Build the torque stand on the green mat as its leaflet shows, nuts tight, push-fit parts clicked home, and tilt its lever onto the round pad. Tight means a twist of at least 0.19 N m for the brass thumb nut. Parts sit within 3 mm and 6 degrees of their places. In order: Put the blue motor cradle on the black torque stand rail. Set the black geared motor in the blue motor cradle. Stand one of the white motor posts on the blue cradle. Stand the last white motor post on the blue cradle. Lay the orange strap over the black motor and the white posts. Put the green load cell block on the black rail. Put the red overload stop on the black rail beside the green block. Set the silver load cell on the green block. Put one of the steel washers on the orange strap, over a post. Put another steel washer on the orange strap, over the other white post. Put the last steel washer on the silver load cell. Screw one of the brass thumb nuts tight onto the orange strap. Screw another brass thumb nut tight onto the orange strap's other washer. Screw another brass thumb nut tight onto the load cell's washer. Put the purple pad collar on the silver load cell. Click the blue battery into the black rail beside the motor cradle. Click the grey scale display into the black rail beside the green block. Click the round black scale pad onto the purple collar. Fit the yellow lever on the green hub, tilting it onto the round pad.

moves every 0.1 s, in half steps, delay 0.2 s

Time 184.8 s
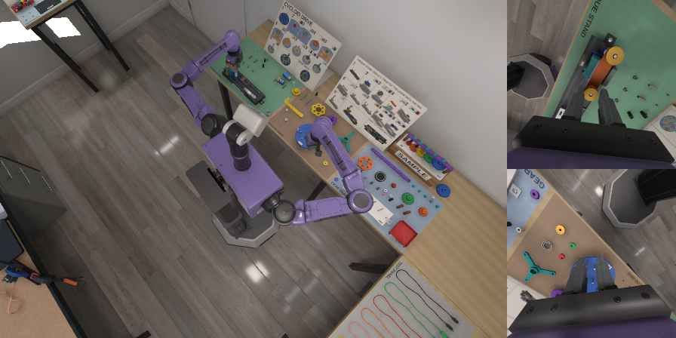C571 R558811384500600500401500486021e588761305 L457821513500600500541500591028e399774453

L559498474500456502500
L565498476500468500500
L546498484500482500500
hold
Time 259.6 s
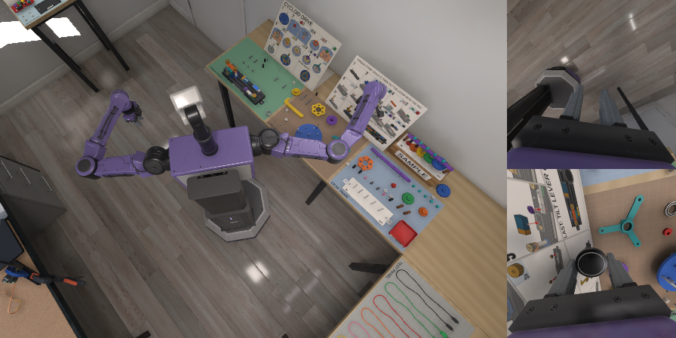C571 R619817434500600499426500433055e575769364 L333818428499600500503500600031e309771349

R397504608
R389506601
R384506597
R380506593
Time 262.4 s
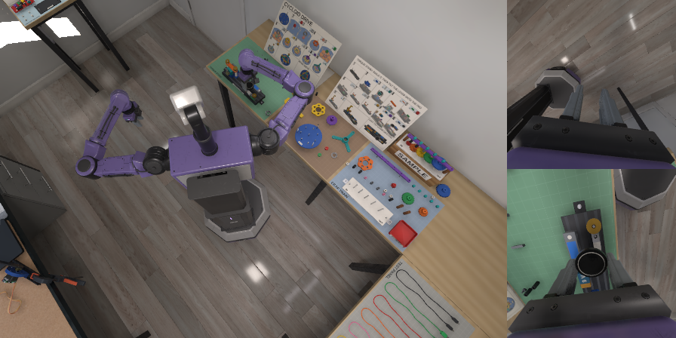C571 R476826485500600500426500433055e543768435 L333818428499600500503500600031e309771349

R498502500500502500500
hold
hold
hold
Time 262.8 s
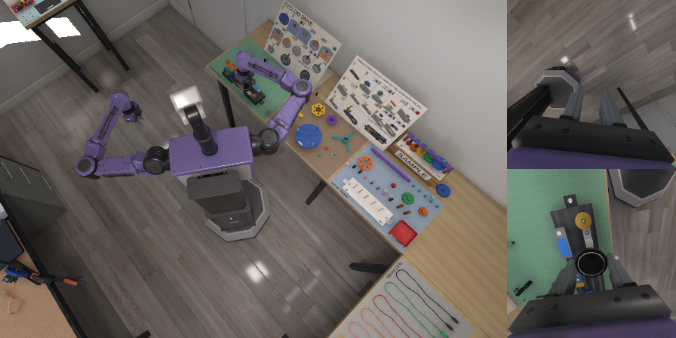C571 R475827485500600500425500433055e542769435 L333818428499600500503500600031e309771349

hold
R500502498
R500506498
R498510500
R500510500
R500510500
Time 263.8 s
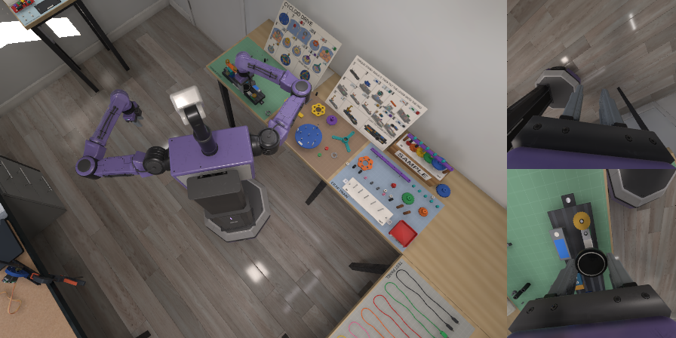C571 R474829485500600500425500434055e542769435 L333818428499600500503500600031e309771349

hold
R500500498500502500500
hold
hold
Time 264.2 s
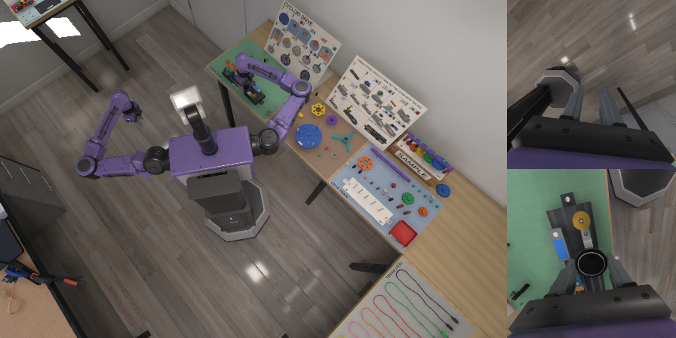C571 R474830485500600500425500434055e542770435 L333818428499600500503500600031e309771349

hold
R500506498
R500512498
R500518498
R500522498
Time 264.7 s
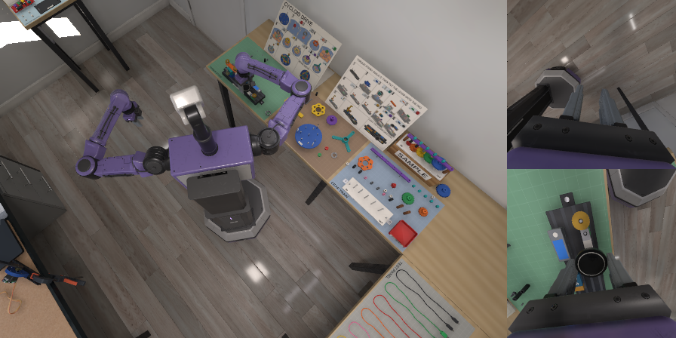C571 R474830485500600500425500434055e542770435 L333818428499600500503500600031e309771349

hold
R502524498
hold
R502522498
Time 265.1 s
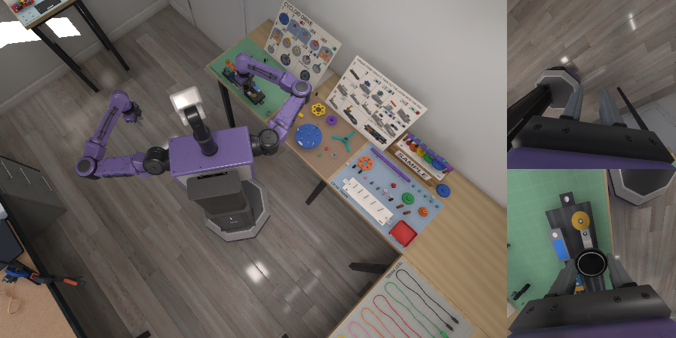C571 R474830485500600501425501434055e542770435 L333818428499600500503500600031e309771349

hold
hold
R502512498
R500506498
R500502498
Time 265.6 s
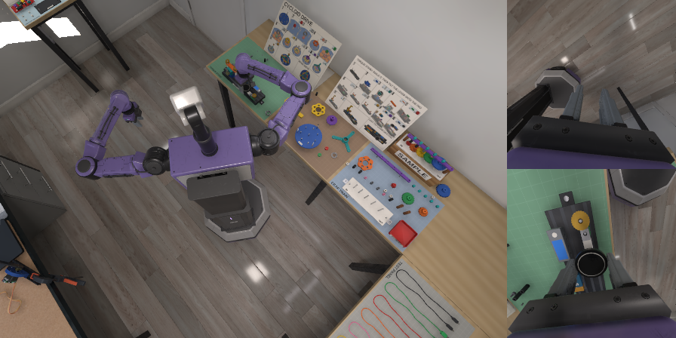C571 R474831485500600501425501434055e542770435 L333818428500600500503500600031e309771349

R500496498
hold
R500494498
hold
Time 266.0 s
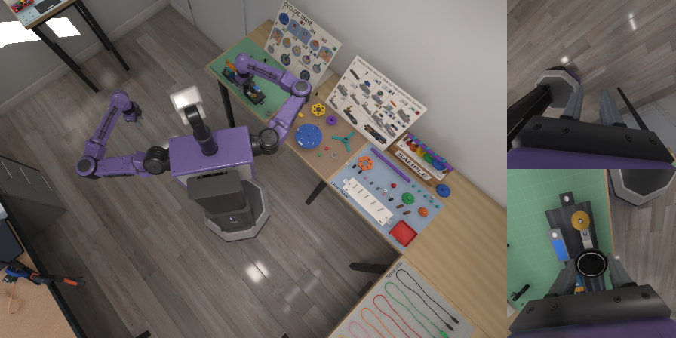C571 R474831485500600500425501434055e542769435 L333818429499600500503500600031e309771349

hold
R500498498500500500500
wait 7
R500498498500500500510
R500500498500500500508
hold
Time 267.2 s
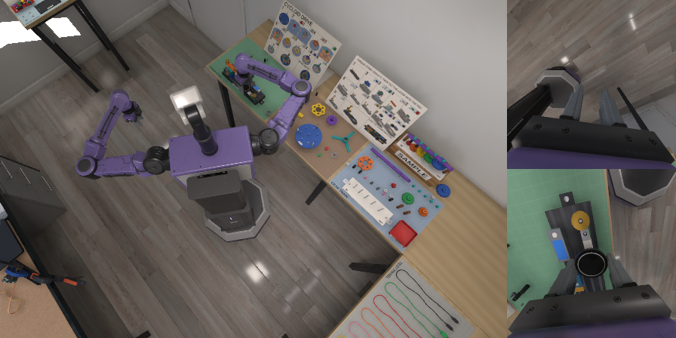C571 R474831485500600501425501434060e542769435 L333818429499600500503500600031e309771349

R500492500
R502480500
R502460500498498500500
R500442498
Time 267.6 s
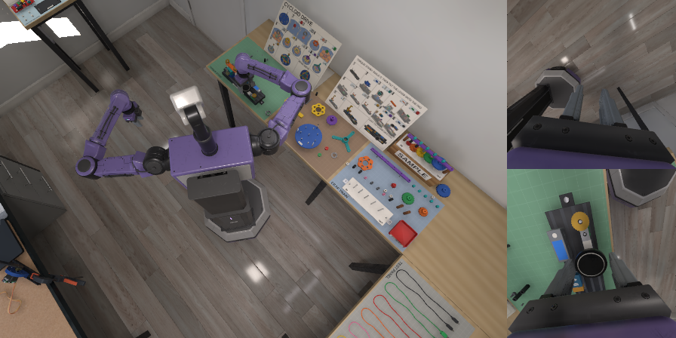C571 R474829485500600501425501434063e542769435 L333818429499600500503500600031e309771349

R500438500
R500446500500500500500
R500462500e498486500
R500478500e500496500
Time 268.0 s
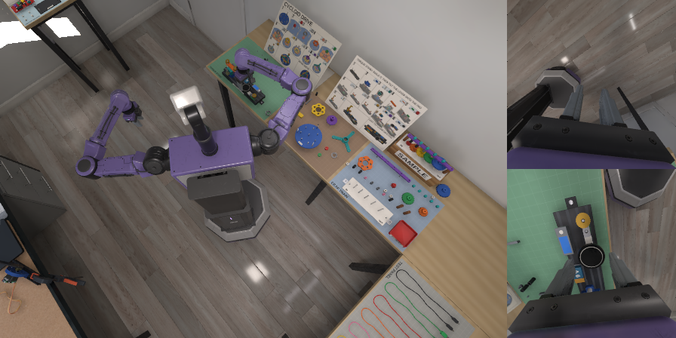C571 R474821485500600500425500434063e542764435 L333818428499600500503500600031e309771349

hold
hold
hold
hold
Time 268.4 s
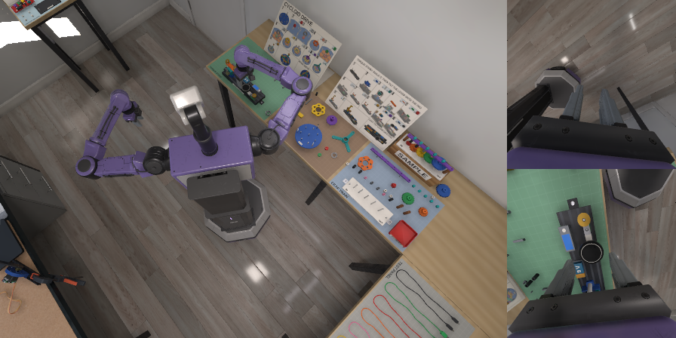C571 R474818485500600500425500434063e542764435 L333818428499600500503500600031e309771349

B501500499
B504500492
B511500479
R502502502 B518499465
R504504504 L503500506 B525499452
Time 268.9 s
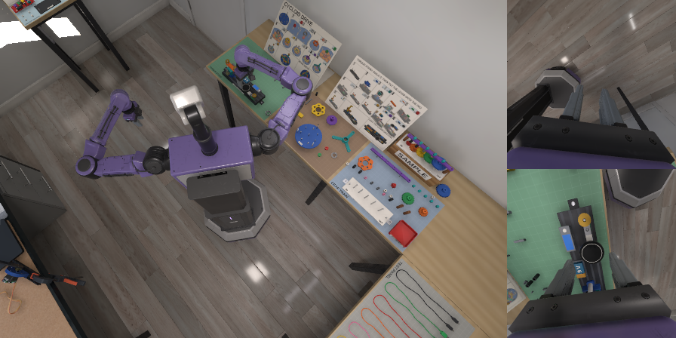C571 R477817486501600500423501436063e544764435 L335818433500600500506500600031e308771354

L503500506 B531498443
L504500504 B535498435
R504500500 B538498429
B540497426
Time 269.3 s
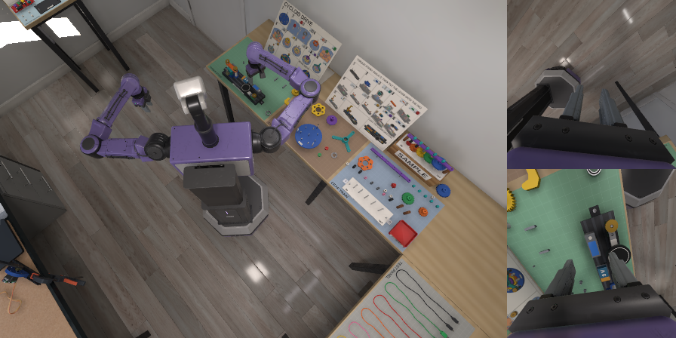C571 R500818491501600500414500450063e556764429 L350818464500600500523500597031e311771390

B540497425
B538497430
B535498437
B531498444
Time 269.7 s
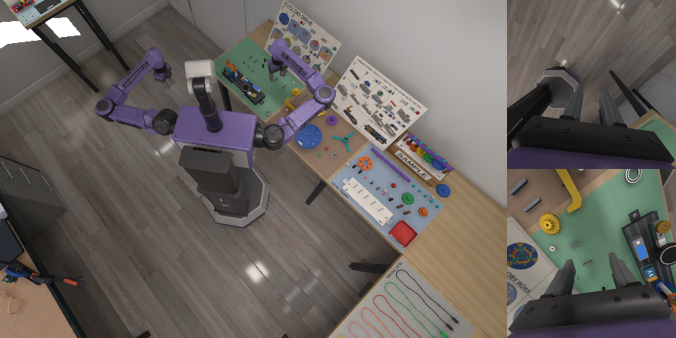C571 R526818493500600500405500468063e571764420 L374818495499600500541500591031e323771436

B525499453
B518499465
R496498498 B511499479
L494498495 B505500491
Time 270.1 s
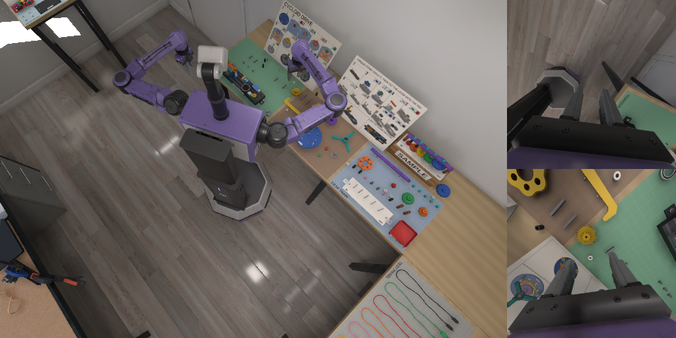C571 R549818490500600500401500484063e579764412 L400818518499600500556501583031e336771464

R494498499
hold
hold
hold
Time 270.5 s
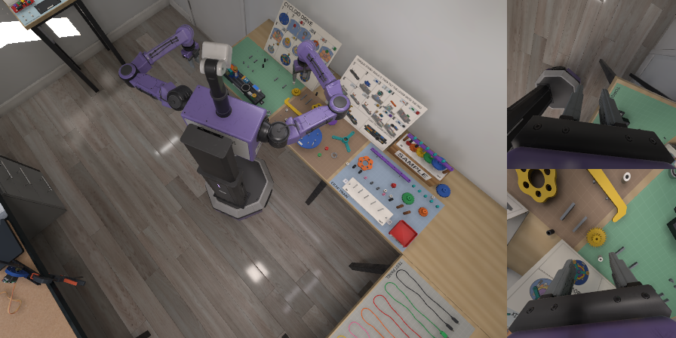C571 R551818490500600500401500486063e580764411 L401818520499600500557500582031e337771466

hold
hold
hold
R511498491 L519500492498500498500
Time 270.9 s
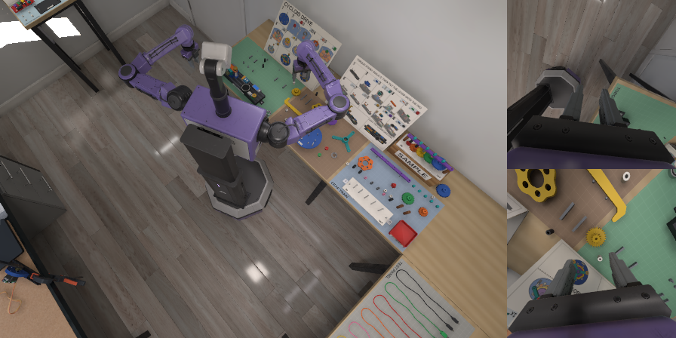C571 R551818490500600500401500486063e580764411 L401818520499600500557500582031e337771466

R526498479 L542502480496502496500
R550494459 L576504463493504491500
R568492442 L603504450491506487500
R583490430e527506414 L622504442490506483500
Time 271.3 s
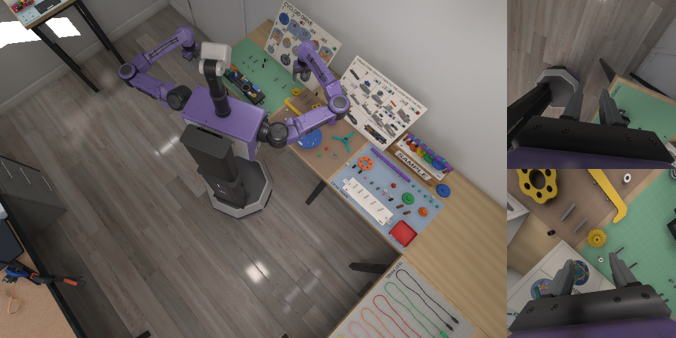C571 R553818488500600500401500486063e581764408 L405818518501600499558500581031e339768468

R590490425e523508410 L633504435488506483500
R592490423e519510407 L639504434486506480500
R590490427e515510413 L641506434486506480500
R575490437 L641506434486506480500e580436562
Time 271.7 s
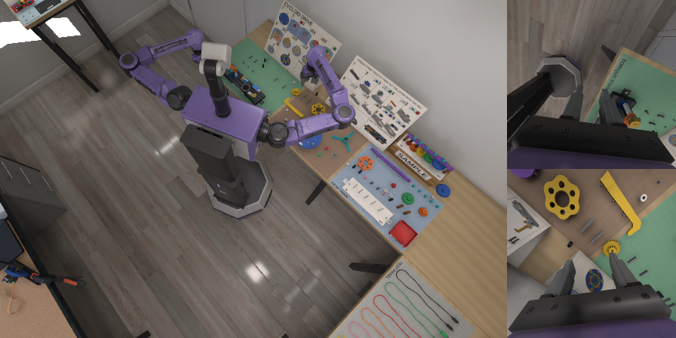C571 R567816476500600500401500486063e585764394 L426819508509599492561500579031e346756477

R557494451 L641506434486506480500e588448561
R535496471 L642506432486506480500e593462558
R518498486 L642504432484506480500e599470556
L642504432484506480500e603478553
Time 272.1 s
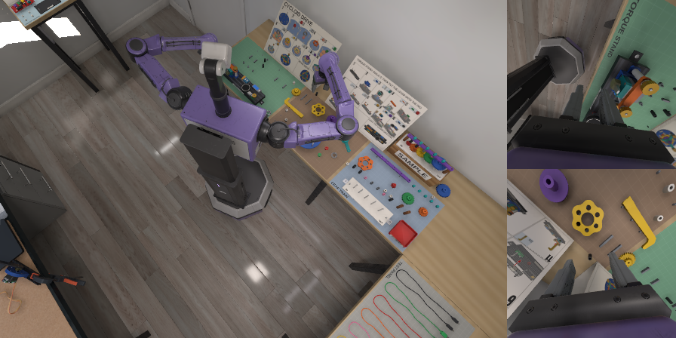C571 R577815468500600500401500486063e586766384 L446820499517598486563501577031e360746487

L642504432484506480500e606486549
L642504432486506480500e608496545
L642502432486506480500
L642502432484506480500
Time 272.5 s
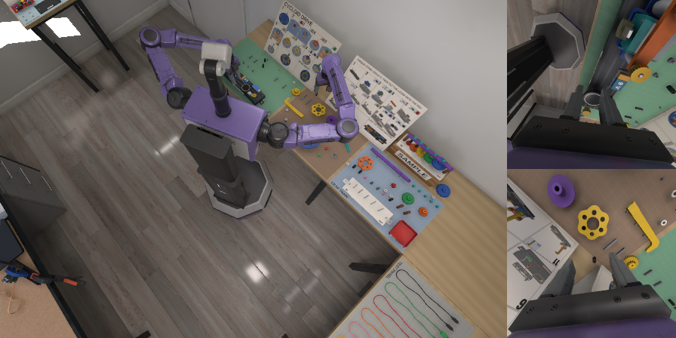C571 R578815467500600500401500486063e586766384 L470821488526594476566501575031e377742495

L641502434484506480500
L641502434484506480500
L642502432484506480500e615536518
L642502432484506480500e613542511
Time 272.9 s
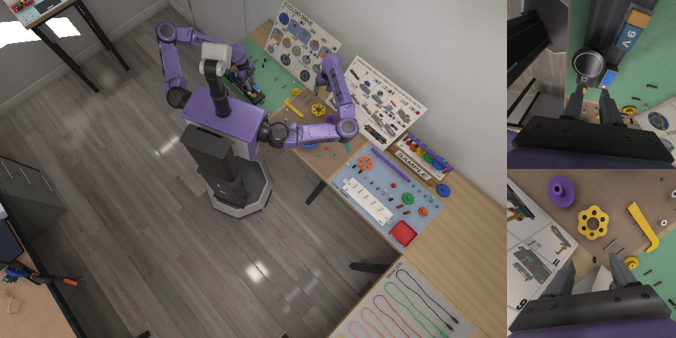C571 R578815467500600500401500486063e586766384 L492822477533589467569501572031e395744500

L642502432484506480500e612548505
L642502432484504482500e613552497
L640502432484504482500
L639502434484504482500
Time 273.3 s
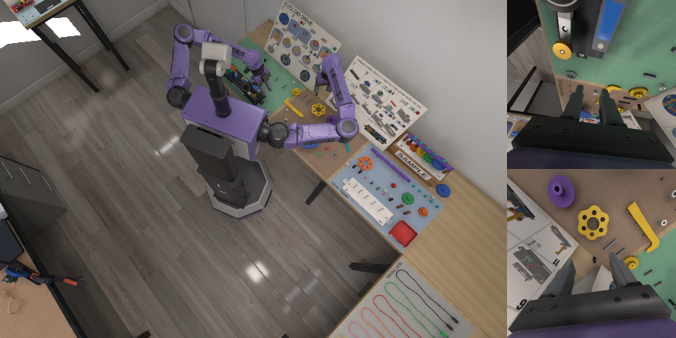C571 R578815467500600500401500486063e586766384 L511822468539583460572501570031e414751501

L637508433484506482500
L629526439486506482500
L614546445485504484500
L582560460
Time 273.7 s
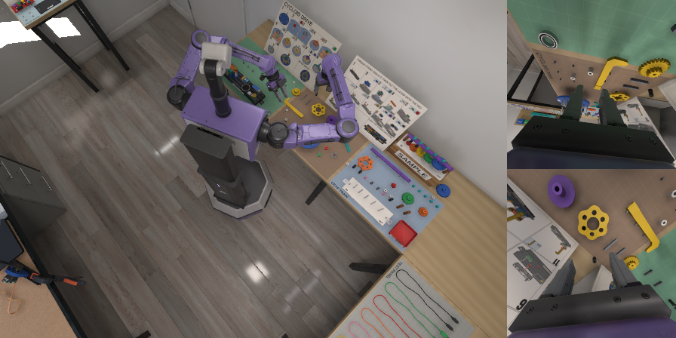C571 R578815467500600500401500486063e586766384 L533823458544576451574501567031e431760497

L551560475
L525544488
hold
L504510500500500498500
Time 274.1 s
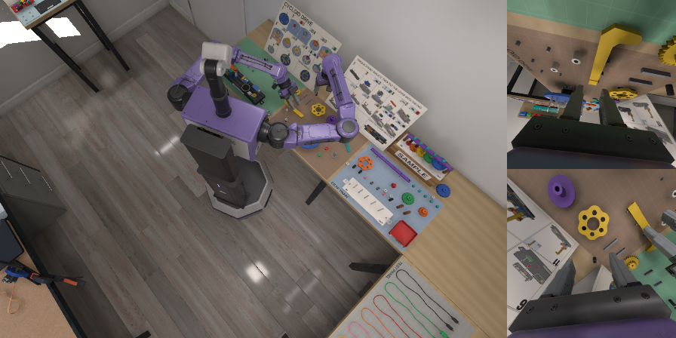C571 R578815467500600500401500486063e586766384 L546833451546571447575501566031e441770493

hold
hold
hold
hold
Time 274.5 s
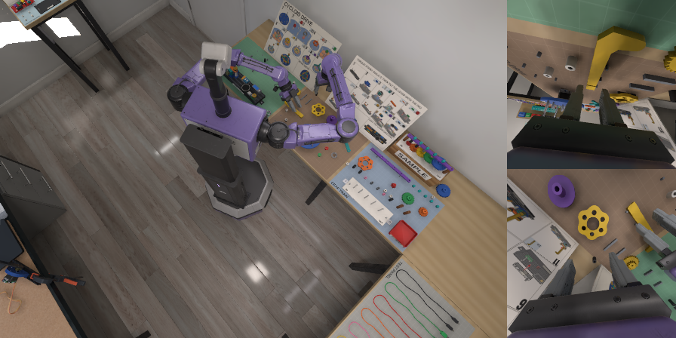C571 R578815467500600500401500486063e586766384 L547834451547570447575500566031e441771493

L496500504
L493502505
L493506507500498500500
L495508506
L496510504
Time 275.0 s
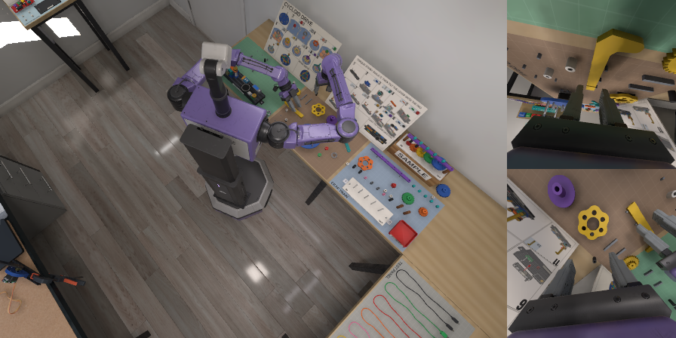C571 R578815467500600500401500486063e586766384 L546835452547570447575500566031e440771493

L498512502
L498512500e500516500
L500514500
L500512500
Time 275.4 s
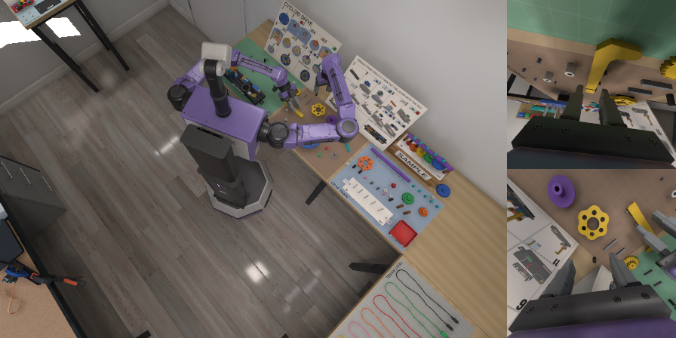C571 R578815467500600500401500486063e586766384 L546836452547570447575500567031e440772493

L500512502
L500512500
L500512500
hold
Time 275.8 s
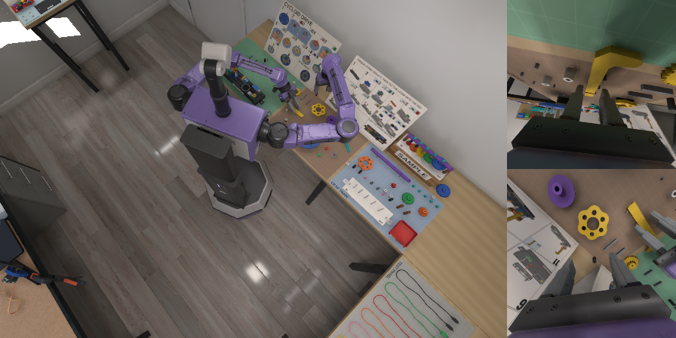C571 R578815467500600500401500486063e586766384 L546838452547570447575500567031e440775493

hold
L498502500
hold
hold
hold
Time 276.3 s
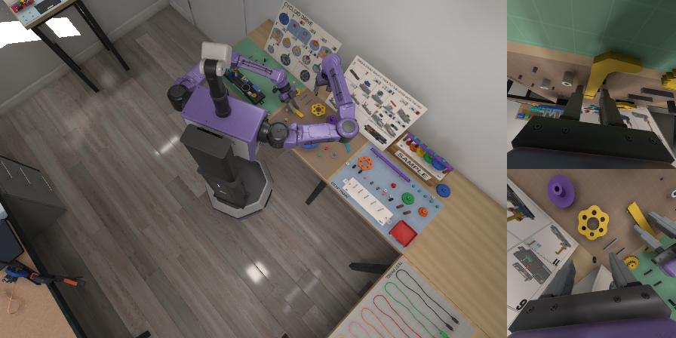C571 R578815467500600500401500486063e586766384 L546839452547570447575500567031e440775493

L500500500500500500478
hold
hold
hold
L500496500
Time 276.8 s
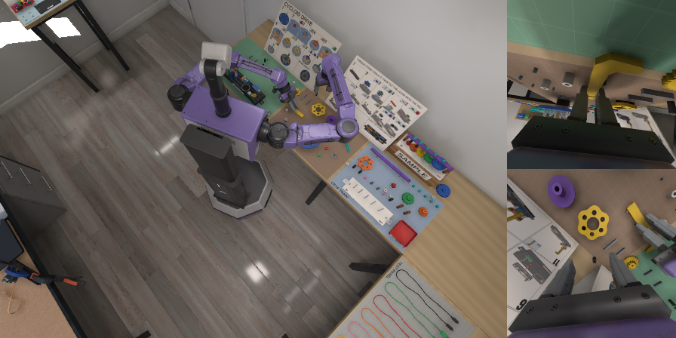C571 R578815467500600500401500486063e586766384 L546839452547570447575500567018e440775493

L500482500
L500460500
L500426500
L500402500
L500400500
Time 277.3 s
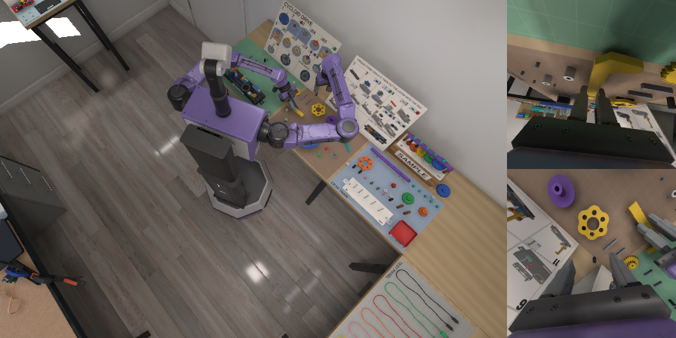C571 R578815467500600500401500486063e586766384 L546832452548570447574500567018e440772493

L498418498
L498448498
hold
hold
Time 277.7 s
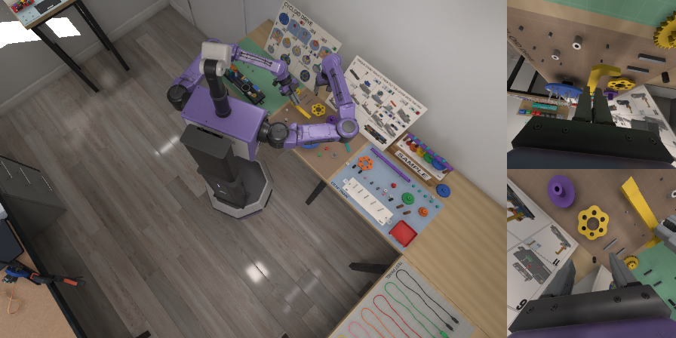C571 R578815467500600500401500486063e586766384 L545821452548570447574500567009e438763494

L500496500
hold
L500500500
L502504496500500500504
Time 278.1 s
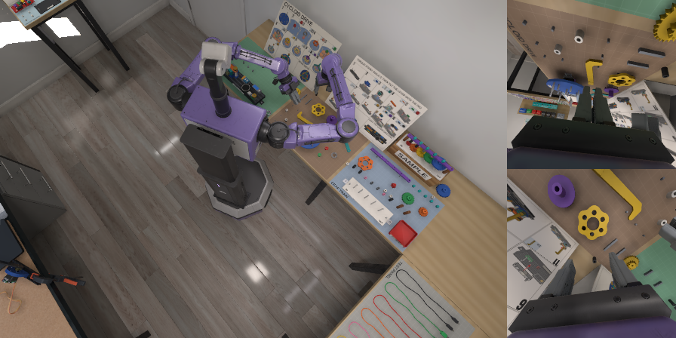C571 R578815467500600500401500486063e586766384 L546819452547570447575500567009e438763494

L507510489502496502500
L516522478504492502509
L530538459506488505500
L544552444507484507508
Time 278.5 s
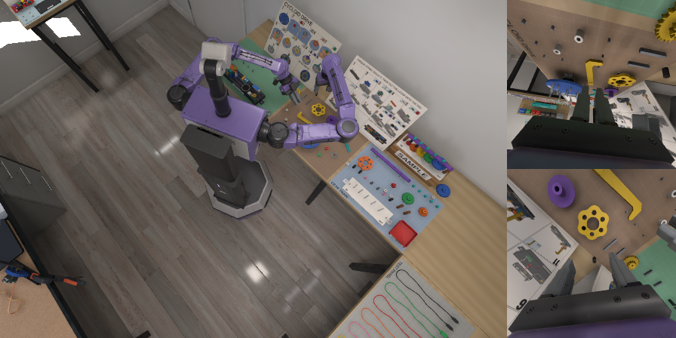C571 R578815467500600500401500486063e586766384 L547821451548571448573500568022e440762493

L551560435507480509500
L551560435507480509503
L542552444507482507500
L530538459
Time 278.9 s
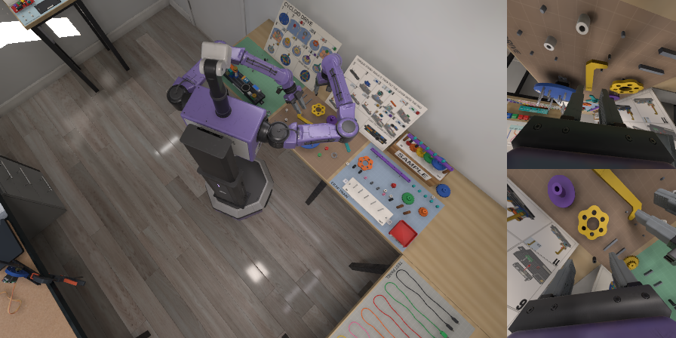C571 R578815467500600500401500486063e586766384 L554830442549575455567501574033e450761485

L517522476504492502500
L507510489502496500500
hold
hold
